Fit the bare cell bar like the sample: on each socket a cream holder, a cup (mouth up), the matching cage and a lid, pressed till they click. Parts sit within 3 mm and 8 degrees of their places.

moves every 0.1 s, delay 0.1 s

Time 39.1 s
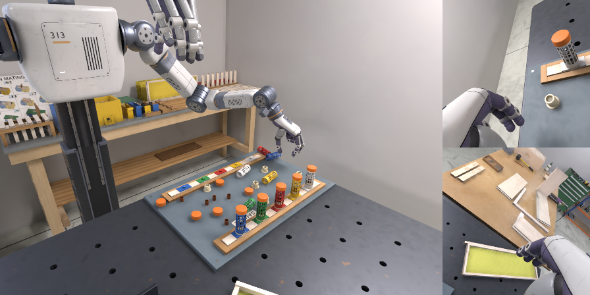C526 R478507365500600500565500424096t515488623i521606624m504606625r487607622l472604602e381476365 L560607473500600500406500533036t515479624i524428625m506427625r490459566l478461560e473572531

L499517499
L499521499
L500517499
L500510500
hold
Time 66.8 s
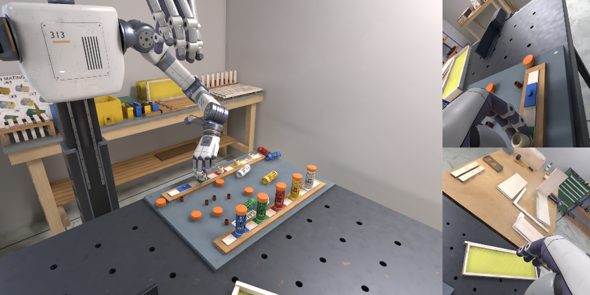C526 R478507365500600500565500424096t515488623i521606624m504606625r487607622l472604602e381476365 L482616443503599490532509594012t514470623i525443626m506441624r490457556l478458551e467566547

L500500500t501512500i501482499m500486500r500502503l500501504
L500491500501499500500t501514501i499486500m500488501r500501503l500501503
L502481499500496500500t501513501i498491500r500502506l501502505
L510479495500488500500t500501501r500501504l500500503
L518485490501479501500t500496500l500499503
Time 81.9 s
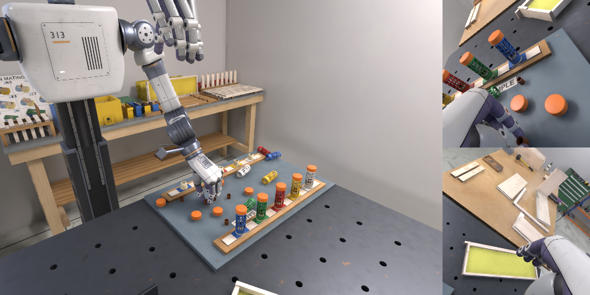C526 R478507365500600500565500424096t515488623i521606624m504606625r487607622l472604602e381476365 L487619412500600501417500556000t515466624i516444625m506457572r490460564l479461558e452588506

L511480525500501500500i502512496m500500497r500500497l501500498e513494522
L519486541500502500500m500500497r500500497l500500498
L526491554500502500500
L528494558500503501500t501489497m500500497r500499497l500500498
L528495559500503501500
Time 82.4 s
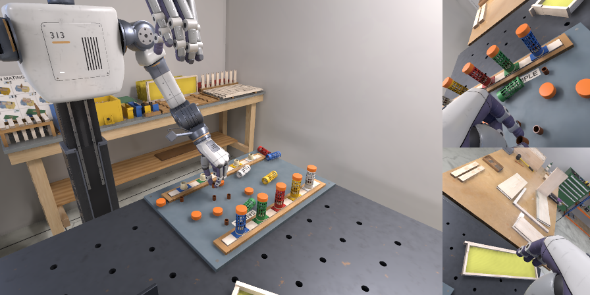C526 R478507365500600500565500424096t515488623i521606624m504606625r487607622l472604602e381476365 L493611427501600501419500558000t515465624i516444625m506456568r490460560l479460555e457584520

L527495557500503500500m500500497r500499498l500499498
L526495556500503500500
L525495553m500499498r500499498l500499498
L522496547500502500500
L518497538
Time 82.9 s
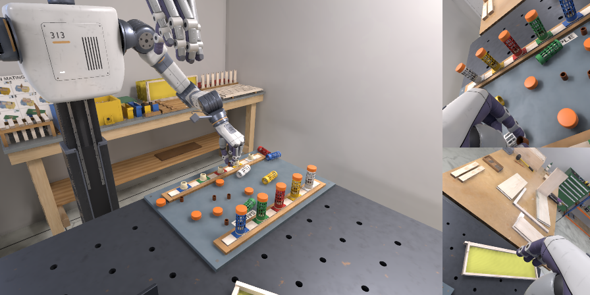C526 R478507365500600500565500424096t515488623i521606624m504606625r487607622l472604602e381476365 L507609457500600500422500562000t515465624i516444625m506456564r490459557l478459552e460569550

L513501527t502488496m500499499r499498499l500499499
L508505516
L503506507501500500500
hold
hold
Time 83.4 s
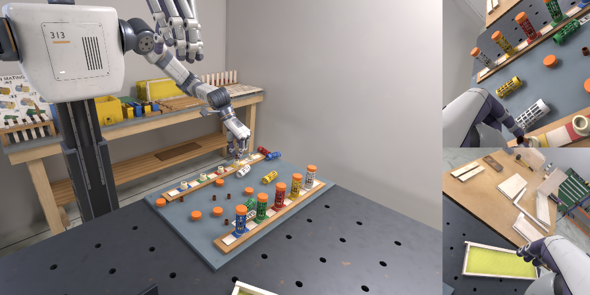C526 R478507365500600500565500424096t515488623i521606624m504606625r487607622l472604602e381476365 L512609469500600500422500563001t516465624i516444625m506454563r490457555l478458551e458562560

hold
L500501499500500498500
L500502499500500497500
L500504499
L499506499
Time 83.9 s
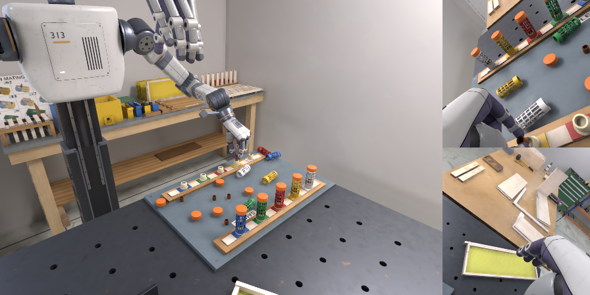C526 R478507365500600500565500424096t515488623i521606624m504606625r487607622l472604602e381476365 L513610469502600501423501563001t516465624i516444625m506454563r490457555l478458551e458562559

L500506500
L500505500
L500503500
hold
hold
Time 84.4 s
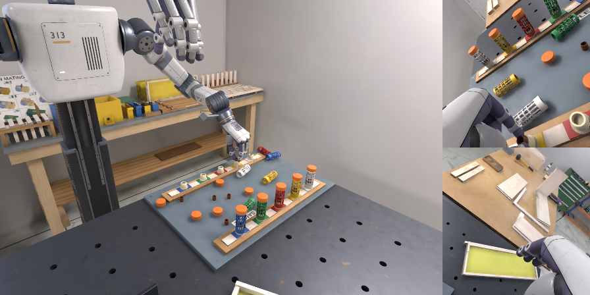C526 R478507365500600500565500424096t515488623i521606624m504606625r487607622l472604602e381476365 L512612469503600501423502563001t516465624i516444625m506454563r490457555l478458551e457563559

L500500500500501500500t500494498i501506498
Lt500501500i500501500
L500501501500501500500t500502500i500498500
Lt500504500i499496500
L500500500t500509500i499489500m500500502r500501502l500501501
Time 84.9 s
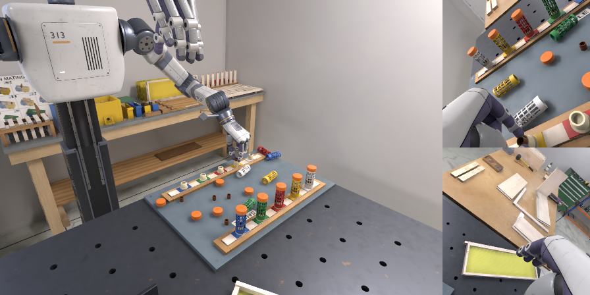C526 R478507365500600500565500424096t515488623i521606624m504606625r487607622l472604602e381476365 L512612469503600501423502564004t516467624i516442626m506454563r490457555l478458551e457563559

L500499499i499488499m500503504r501504504l501503503
L499494494t499504500i499492499m500501504r500501505l500501504e506498498
L498489486500501500500i499498500m500501507r500501503l501501503
L495491468500503500500r500499505l501500506
L491496451499504501500m500500505
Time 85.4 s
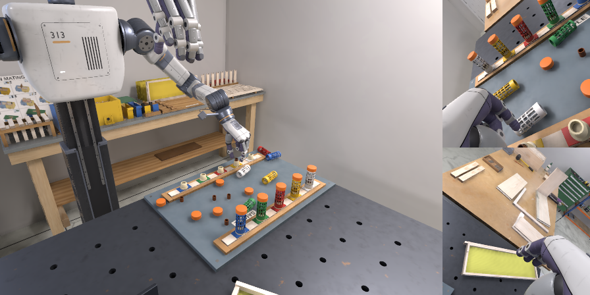C526 R478507365500600500565500424096t515488623i521606624m504606625r487607622l472604602e381476365 L512609465503600501424502565016t515475624i515431625m506457570r490459561l478460555e459563558

L489499440499506501500i500501500
L488499437500507501500m500500502r500500502l500500501
L487499437500507501500r500501501
L488500441500507501500m500500501r500501501
L490505449499505501500i500501500r500501501
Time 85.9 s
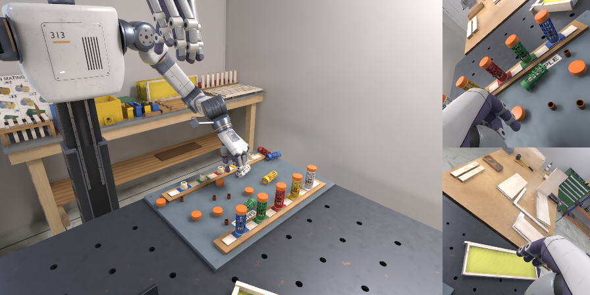C526 R478507365500600500565500424096t515488623i521606624m504606625r487607622l472604602e382476365 L506609435501600500431500573016t515475624i515431625m506457574r490459565l479461559e467574534

L492510460499504501500
L495516477
L499518492500501500500
L500513499
hold
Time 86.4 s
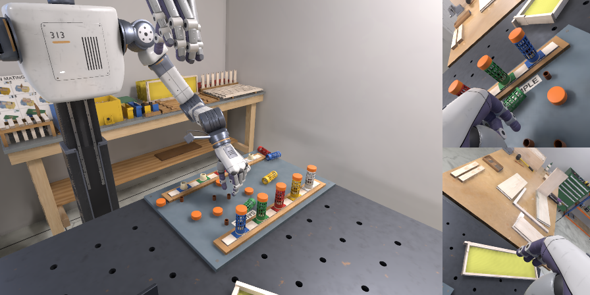C526 R478507365500600500565500424096t515488623i521606624m504606625r487607622l472604602e382476365 L504616420500600500435500576015t515475624i515432625m506457574r490460566l479461559e468579518

hold
L500500500
hold
L500502500t500496500i500505500
L500506501
L500509501t500496500i500506500
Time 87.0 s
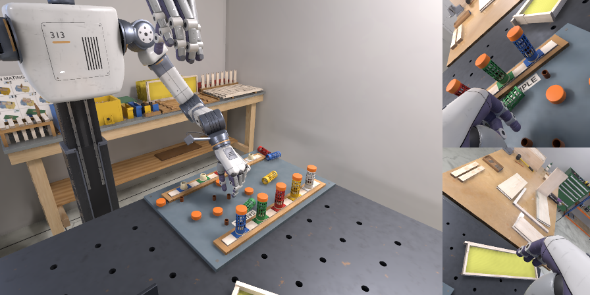C526 R478507365500600500565500424096t515488623i521606624m504606625r487607622l472604602e381476365 L504616420500600500435500576014t515474624i515433626m506457574r490460566l479461559e467579518

L500508500t500496500i501506500
Li501506500
Lt500497500i501506500
L500501500t500496500i501506500
Lt500496500i501506500
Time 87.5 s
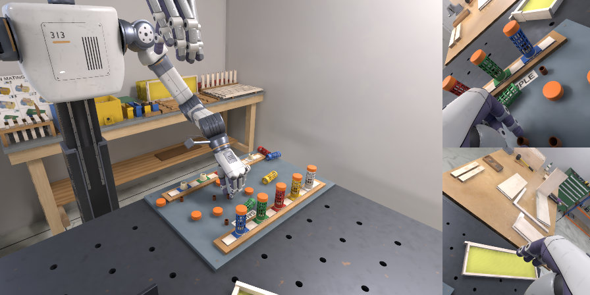C526 R478507365500600500565500424096t515488623i521606624m504606625r487607622l472604602e381476365 L504619420500600500435500576004t515468624i516442626m506457574r490460566l479461559e466580519

Lt500499500i500503499
Lt501494498i501508497m500500499r500500499l500500499
L500495502t501489496i502512495m500500497r500500497l500500497
L499485505500501499500t501487496i502512495l501500497
L498479518500505499500t501486496i502513495m500500497r500500497
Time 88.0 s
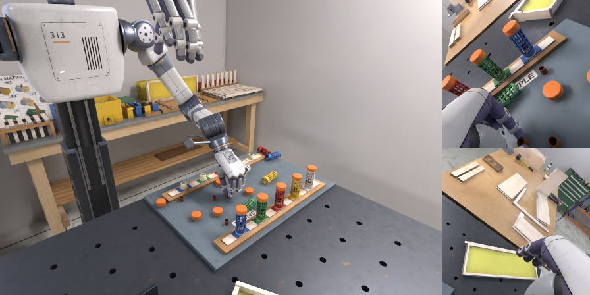C526 R478507365500600500565500424096t515488623i521606624m504606625r487607622l472604602e381476365 L504619421500600500435500576001t515467624i516445626m506457573r490460565l478461558e466580519

L494481537500511500500m500500497r500500497l501499498
L492486553500515501500m500500497l500500498
L490489558500518501500m500500497r500500497l500500498
L490491555500517500500m500500497r500500497l500500498
L491492547500513500500
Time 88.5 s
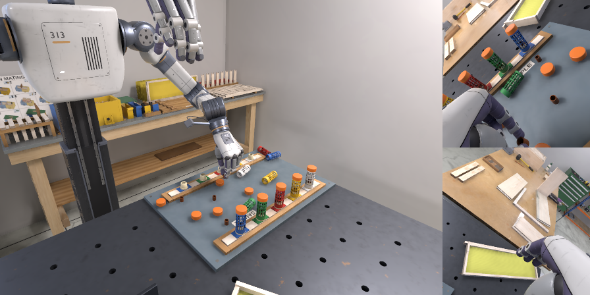C526 R478507365500600500565500424096t515488623i521606624m504606625r487607622l472604602e381476365 L501610440500600500451500587000t515466624i516445626m506456568r491460560l479460554e471568541

L494496534500509501500m500500497r500499498l500499498
L496502521500505501500
L498505511500502500500
L500504504500501500500m500499498r499499499l500499499
L501501501
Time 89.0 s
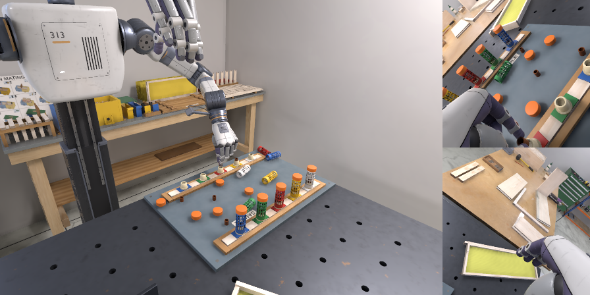C526 R477507365500600500565500424096t515488623i521606624m504606625r487607622l472604602e381476365 L497609455500600499465501594000t515466624i516445626m507456564r491459557l479459552e471552558

hold
Lr500499499
hold
L500501499501500501500
L500502498501500502500
L501504498
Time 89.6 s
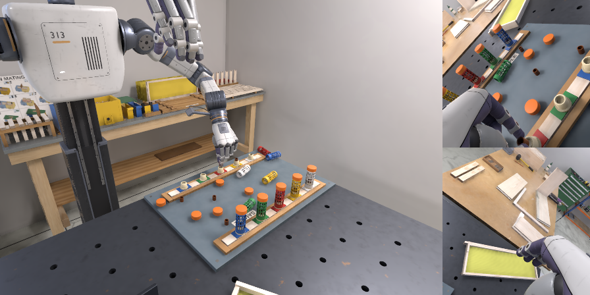C526 R478507365500600500565500424096t515488623i521606624m504606625r487607622l472604602e381476365 L497609456500600500465500594001t515466624i516445626m507455563r490458556l478458551e472552558

L500506500
L500507500
L500506500
L500503500
hold
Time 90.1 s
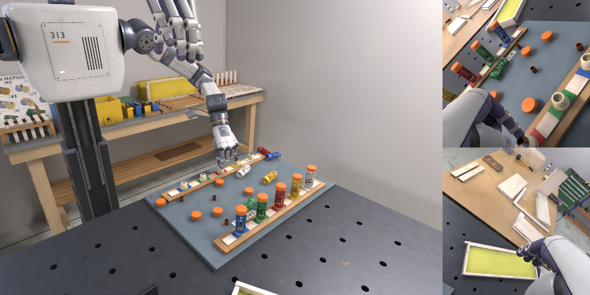C526 R478507365500600500565500424096t515488623i521606624m504606625r487607622l472604602e381476365 L497612455498600500465499594001t515466624i516445626m507455563r490458556l478458551e471553557

hold
Lt501494498i501507498
L500501500500501500500t500501500i500501500
Lt500502500i500498500
Lt500504500i500496500
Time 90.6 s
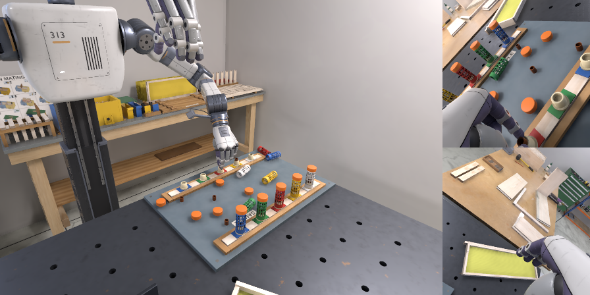C526 R478507365500600500565500424096t515488623i521606624m504606625r487607622l472604602e381476365 L497612455499600500466499594003t515467624i516444626m507455563r490458556l478458551e471553557

Lt500509500i499487499m500500502r500501502l500501501
L500499499t500509500i499486499m500503504r500503503l500501503
L499490495t500503500i499491499m500501507r500501506l500501503
L498482487500501500500i499498500m500500504r500501504l501502506
L496484468500504500500m500499506r500500503l500500503
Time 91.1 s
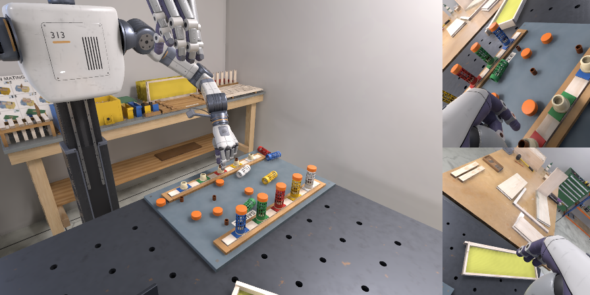C526 R478507365500600500565500424096t515488623i521606624m504606625r487607622l472604602e381476365 L497610454498600500466499594017t515476624i515431625m507457568r490460561l478460554e472553557

L493492449500506500500m500500502r500500502l500500503
L490498436500508499500i500501500m500500502r500500502
L490501434500509499500m500500502r500500502
L491508444500508499500r500500502l501500501
L493515458499505499500m500500502r500500502
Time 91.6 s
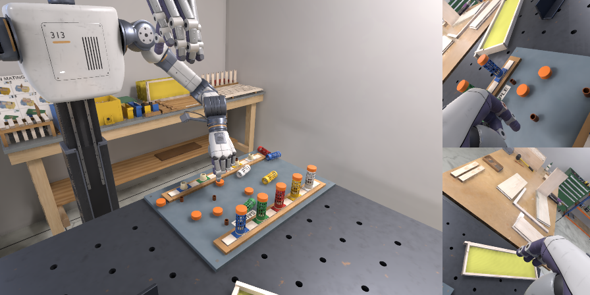C526 R478507365500600500565500424096t515488623i521606624m504606625r487607622l472604602e382476365 L494608427499600501478499597015t515474624i515431625m507457572r490460564l478460558e478566534

L496521477499503499500
L499521492l500501501
L500514499
hold
L500501500
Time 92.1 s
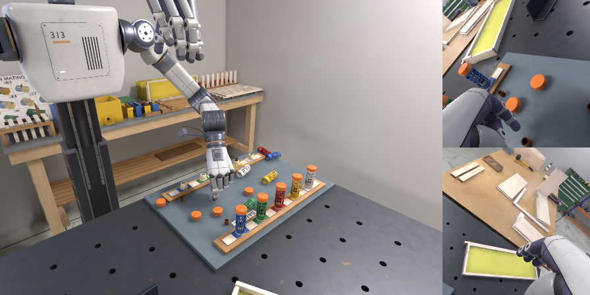C526 R478507365500600500565500424096t515488623i521606624m504606625r487607622l472604602e382476365 L492616418500600500482500598015t515474624i515431625m507457574r490460566l479461559e476572523

hold
hold
L500504501t500495500i500504500
L500508501
L500508500i500505500
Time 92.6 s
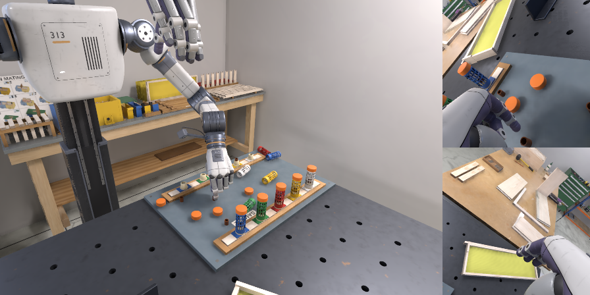C526 R478507365500600500565500424096t515488623i521606624m504606625r487607622l472604602e381476365 L492617418500600500481500598012t515472624i515433625m507457574r490460566l479461560e476572523

L500505500t500496500i501505500
Li501505500
L500501500t500496500i501505500
Lt500496500i500504500
Lt500496500i500505500
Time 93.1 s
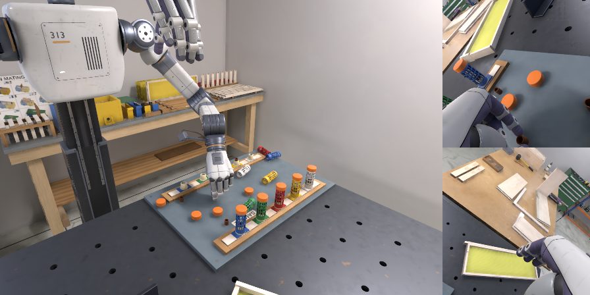C526 R478507365500600500565500424096t515488623i521606624m504606625r487607622l472604602e381476365 L492619418500600500481500598002t515466624i516441625m507457574r490460566l479461560e475573523

Lt500498500i500505500
L499499501t500496499i501504499
L498490505500501501500t501491497i502508497m500500498r500499498l500499498
L495481512500503501500t501487495i502511495m500500497r500500497l501500497
L489478528500506500500m500500497r500500497l501499497
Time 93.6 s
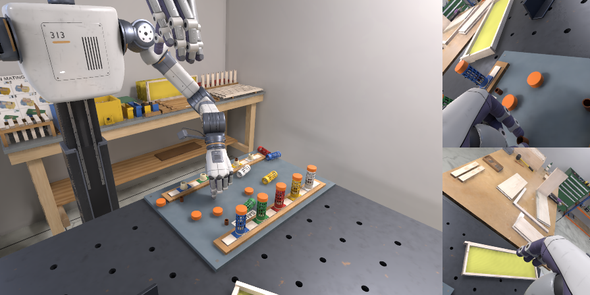C526 R478507365500600500565500424096t515488623i521606624m504606625r487607622l472604602e381476365 L492616420499600500482500598000t515464624i516443626m507457573r490460565l478461558e475572524

L483481544500510500500t501487496i502513495m500500497r500500497l501499497e504476546
L481485549500510500500m500500497r500500497
L482489543500509500500m500500497r500500497l500500498
L487496530500506500500
L493502517500503501500m500500497r500499497l500500498
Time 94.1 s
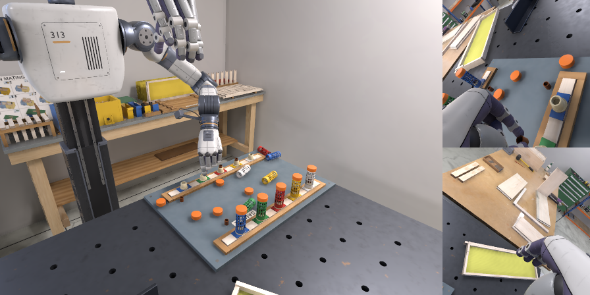C526 R478507365500600500565500424096t515488623i521606624m504606625r487607622l472604602e381476365 L483608440500600500497500600000t515464624i517443625m507457568r490460560l479460554e477560544

L497504507
Lt502488496m500500497l500499498
Lm500499498r499499498
hold
hold
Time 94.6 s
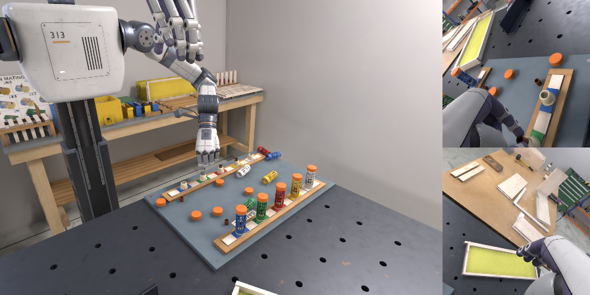C526 R478507365500600500565500424096t515488623i521606624m504606625r487607622l472604602e381476365 L482609443499600500499500600000t515464624i517443625m507456564r490459557l478459552e477556548

L501501500500501499500m500499499r500498499l500499499
L501502501
L501504501499500499500
L500506501
L500506500
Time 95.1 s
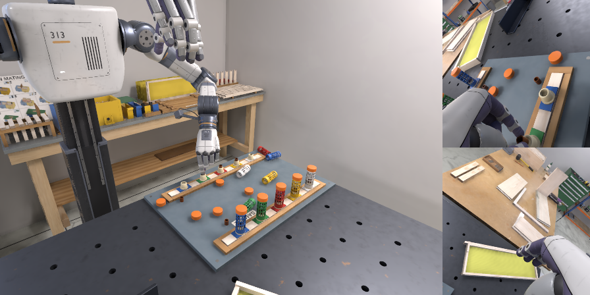C526 R478507365500600500565500424096t515488623i521606624m504606625r487607622l472604602e381476365 L482610443501600499499501600000t515464624i517443625m507455563r490457556l478458551e477556549

L500505500
L500503500
L500502500t503487496
hold
hold
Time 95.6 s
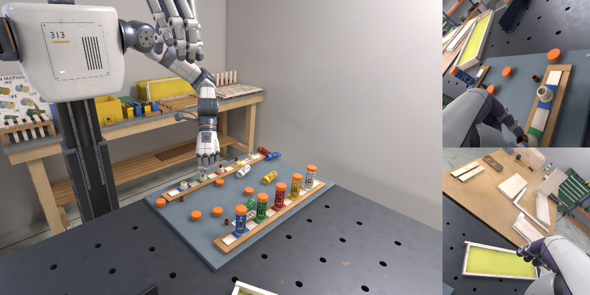C526 R478507365500600500565500424096t515488623i521606624m504606625r487607622l472604602e381476365 L482612443501600499499501600000t515464624i517443625m507455563r490457556l478458551e476557549

Lt501494498i501506498
L500501500500501500500t499500500i500501500
Lt500502500i500498500
Lt500504500i500496500
Lt500509500i499490500m500500502r500501502l500501501
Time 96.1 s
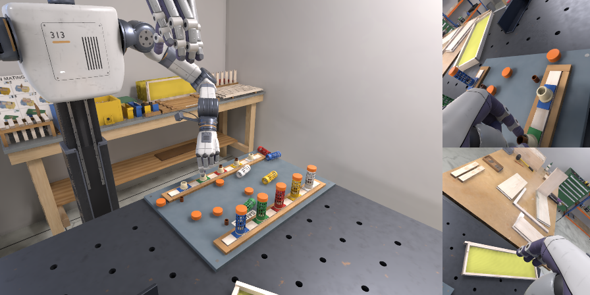C526 R478507365500600500565500424096t515488623i521606624m504606625r487607622l472604602e381476365 L482612443501600499500501600003t515466624i517441625m507455563r490457556l478458551e476557549

L500498500t500510500i499489500m500502506r500504504l501502505
L499490499500502500500t500506500i499493500m499500506r500501505l500501503
L498481496500505500500i499499500m499500506r500501503l501501505
L492481485501513500500t500499500m500500505r500499504l501501504
L484486473501521500500m500500502
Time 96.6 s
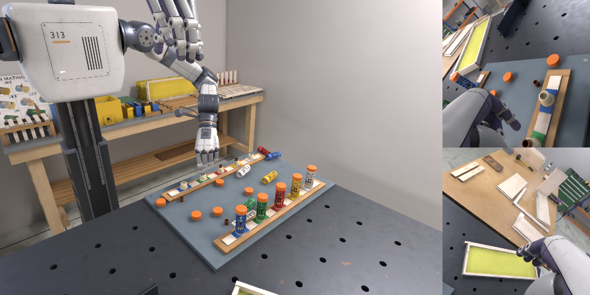C526 R478507365500600500565500424096t515488623i521606624m504606625r487607622l472604602e382476365 L482607442501600499505501600016t515475624i515431625m506456570r490459561l478460556e478555548

L480493465500528500500m500500502r500499503l500501502
L479498463500532500500m500500502r500500502
L479502463501534500500l500500501
L478506464501534500500r500501501
L481514470500529500500r500501501
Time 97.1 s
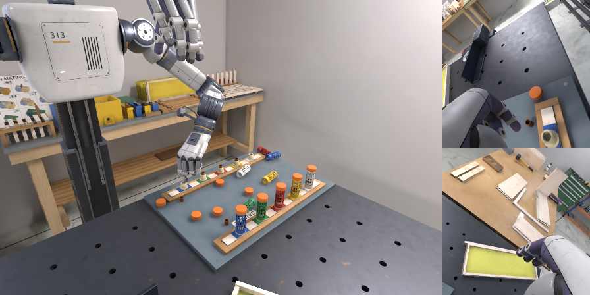C526 R478507365500600500565500424096t515488623i521606624m504606625r487607622l472604602e382476365 L472606424501600500555499584015t515474624i515432625m506456574r490459565l478461559e485562527

L486522478500523500500
L493524488500514500500
L498520496500506500500
L500513501
hold
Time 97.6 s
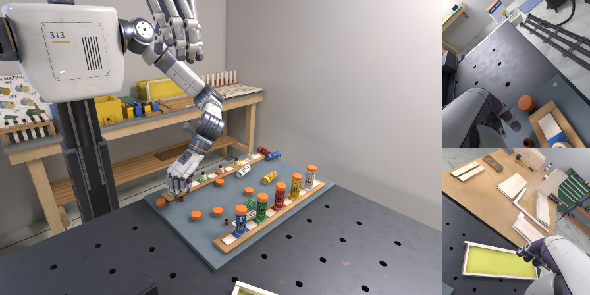C526 R478507365500600500565500424096t515488623i521606624m504606625r487607622l472604602e382476365 L467616416500600501576499565015t515474624i515432625m506456574r490460566l479461559e484567510

L500500500499500500500
hold
hold
L501504500t500495500i500505500
L501508500
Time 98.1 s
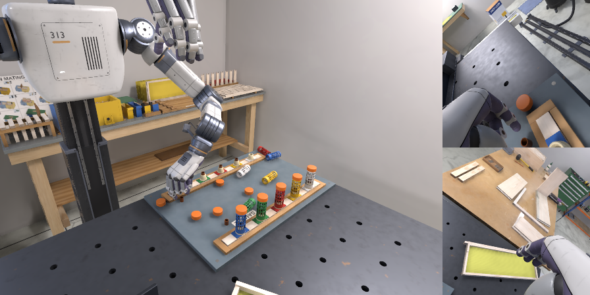C526 R478507365500600500565500424096t515488623i521606624m504606625r487607622l472604602e381476365 L467616416500600500576500565014t515474624i515432625m506456574r490460566l479461559e483568510

L500509500i500505500
L500506499t499496500i500505500
Lt500496500i501505500
Lt500496500i501506500
Lt500496500i501506500
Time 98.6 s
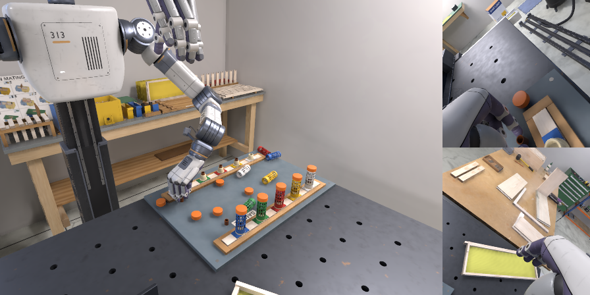C526 R478507365500600500565500424096t515488623i521606624m504606625r487607622l472604602e381476365 L467619416500600500576500565003t515466624i516441626m506456574r490460566l479461559e483569510

Lt500498500i500504500
Lt500495498i500505498
L500499501t501490496i501509496m500500497r500500497l500500498
L500490501500498500500t501486495i502512495l501500497
L500480502500495501500t502487496m500500497r500500497
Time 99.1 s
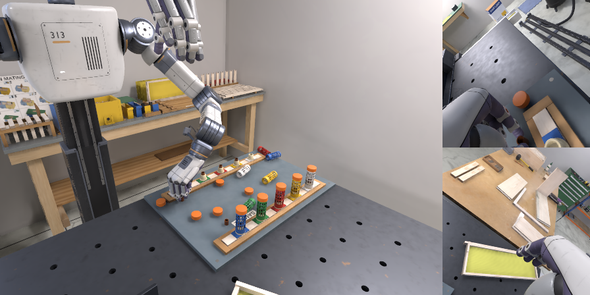C526 R478507365500600500565500424096t515488623i521606624m504606625r487607622l472604602e381476365 L467619416500600500576500565000t515465624i516443625m506456572r490460564l478461558e483569510

L500473509500488501500m500500497r500500497l501499497
L500473519500481500500m500500497r500500497
L500482527500479500500m500500497r500500497l500500498e498492541
L500492530500482500500m500500497r500500497l500500498
L500502524500488500500
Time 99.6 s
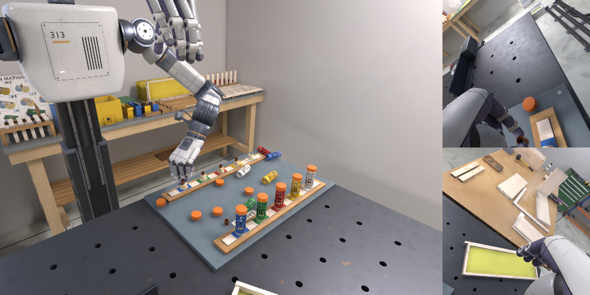C526 R478507365500600500565500424096t515488623i521606624m504606625r487607622l472604602e381476365 L467608424500600500556500583000t515464624i516443625m507456568r490460560l479460554e484565521

L500506514500494500500m500500497r500499498l500499498
L500506505
Lm500500497
Lm500499498r499499499l500499499
hold
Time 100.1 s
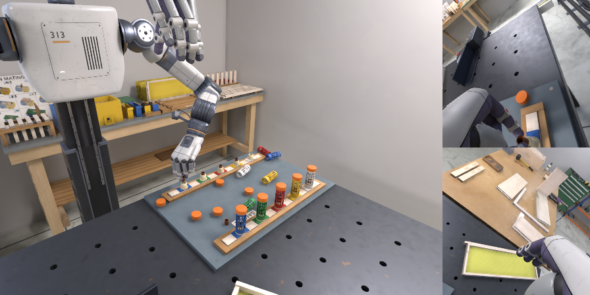C526 R478507365500600500565500424096t515488623i521606624m504606625r487607622l472604602e381476365 L467609429500600500549500587000t515464624i516443625m507455564r490459557l479459552e482563530

hold
L500501500498500501500r500499499
L501502500496499502500
L501505500
L501508501
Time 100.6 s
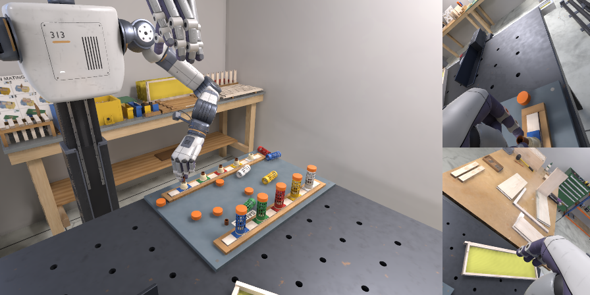C526 R478507365500600500565500424096t515488623i521606624m504606625r487607622l472604602e381476365 L467610429499600496549504587000t515464624i516443625m507455563r490458556l478458551e482563532

L500507500
L500505500
hold
hold
hold
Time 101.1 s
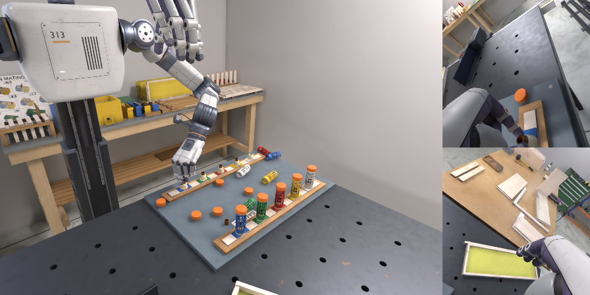C526 R478507365500600500565500424096t515488623i521606624m504606625r487607622l472604602e381476365 L467612429499600496549504587000t515464624i516443625m507455563r490458556l478458551e481564532

L500501500t501494498i501506498
L500501500500499500500t500501500i500501500
Lt500502500i500498500
Lt500504500i499496500
Lt500509500i499489500m500500502r500501502l500501501
L501499499i499489500m500502507r500503503l500502504
L504494495500500499500t501504500i500493500m500501504r500501506l500501503
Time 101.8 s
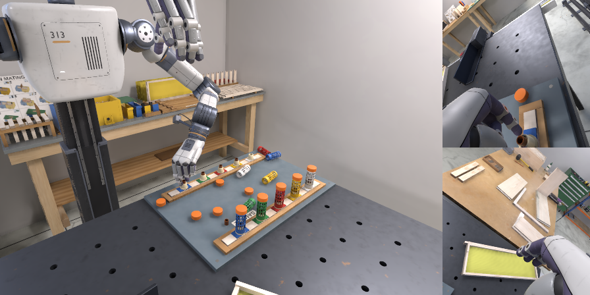C526 R478507365500600500565500424096t515488623i521606624m504606625r487607622l472604602e381476365 L467612429499600496548504588011t515472624i515436626m507455564r490459557l478459552e481564532

L509489488499499498500i500499500m500502505r500501504l501501505
L520491474496497493500m500502504r500500503
L531497462494496488500r500500502l501501504
L538500453493494483500m500500502r500500502l500500502
L540500450493493480500m500499502r500500502l500500502
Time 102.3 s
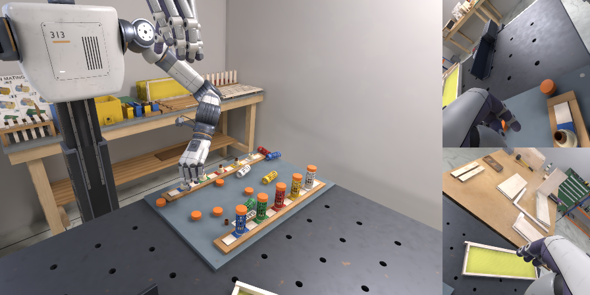C526 R478507365500600500565500424096t515488623i521606624m504606625r487607622l472604602e382476365 L477609418511599491545503589014t515474624i515432626m507458572r490460563l479461558e482566525

L539501450492493479500r500500502
L538501452493493480500r500500502
L533505459494495483500m499499501
L527510467496496488500
L516517480497498493500
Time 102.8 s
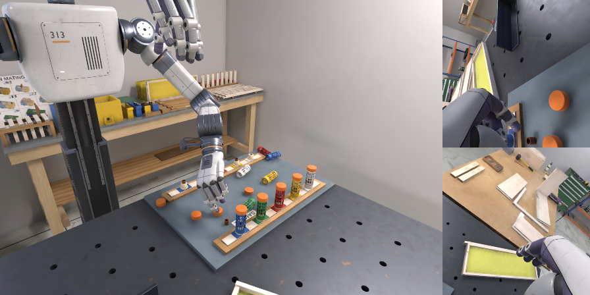C526 R478507365500600500565500424096t515488623i521606624m504606625r487607622l472604602e381476365 L498611394542589484535500594014t515474624i515432626m506457574r490460566l479461560e481571506

L507519492498499496500
L501514500
hold
hold
hold
